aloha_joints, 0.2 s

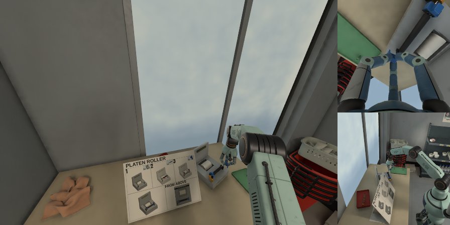R joints 32 52 63 2 61 -55, 546 -348 969, 0 0 -100, 93 37 0, 9, tips 0 -12 145, 11 6 146, -12 6 146. Torso joints 322. Base. Camera 58 188 1609, 89 -23 -39, -25 -97 0
[0.567, 0.908, 1.101, 0.039, 1.073, -0.960, 0.06, 0.000, -0.012, 0.145, 0.011, 0.006, 0.146, -0.012, 0.006, 0.146, 0.322, 0.000, 0.000, 0.000]

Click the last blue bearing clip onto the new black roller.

[0.544, 0.947, 1.025, 0.040, 1.107, -0.937, 0.00, 0.000, -0.004, 0.141, -0.004, -0.001, 0.138, 0.004, -0.002, 0.137, 0.321, 0.000, 0.000, 0.000]
